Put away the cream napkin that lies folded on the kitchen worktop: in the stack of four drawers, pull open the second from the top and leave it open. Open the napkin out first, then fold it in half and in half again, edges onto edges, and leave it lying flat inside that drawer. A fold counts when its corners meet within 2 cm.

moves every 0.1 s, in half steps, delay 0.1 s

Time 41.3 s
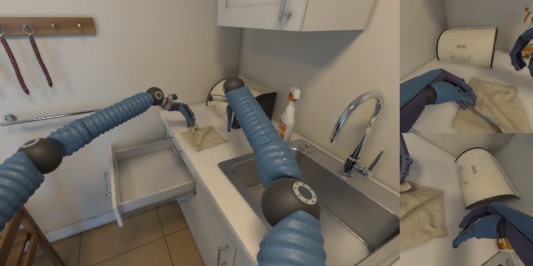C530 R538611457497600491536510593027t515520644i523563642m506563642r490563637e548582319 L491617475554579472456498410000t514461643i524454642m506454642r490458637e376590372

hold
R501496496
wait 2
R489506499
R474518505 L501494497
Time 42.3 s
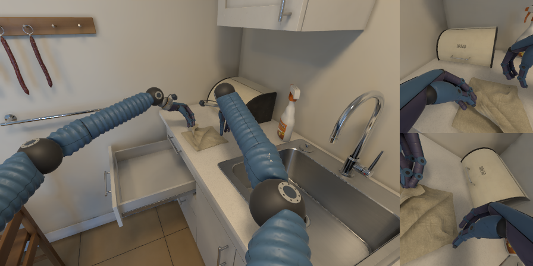C530 R529620460497600491536510593027t515520644i523563642m506563642r490563637e543585321 L491617475554579471456498410000t514461643i524454642m506454642r490458637e376590372

R485534501
R496532495
R500518494e483506506
R501504496
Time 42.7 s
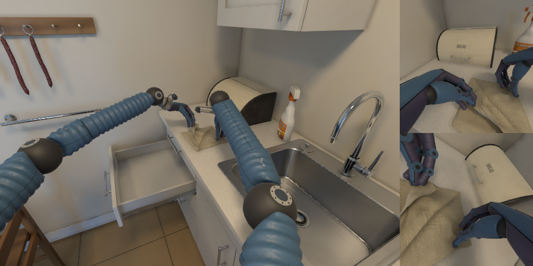C530 R526628461496599491537510593027t515520644i523563642m506563642r490563637e540589322 L491617475554579471456498410000t514461643i524454642m506454642r490458637e376590372

L501494496
hold
hold
hold
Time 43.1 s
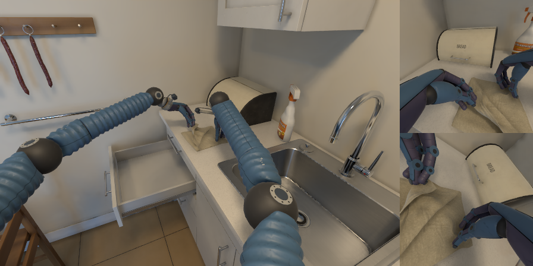C530 R525628461496600491536510593027t515520644i523563642m506563642r490563637e540588322 L491617475554579472456498410000t514461643i524454642m506454642r490458637e376590372

R500498494
R500506494500498500500
R500514494
R500512494
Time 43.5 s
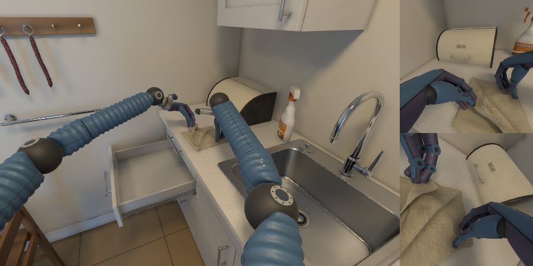C530 R525629461496599491536510593027t515520644i523562642m506562642r490563637e541589322 L491617475554579471456498410000t514461643i524454642m506454642r490458637e376590372

R502508495
R502506495500500500500
Rt499500500i500502501m500501501
hold
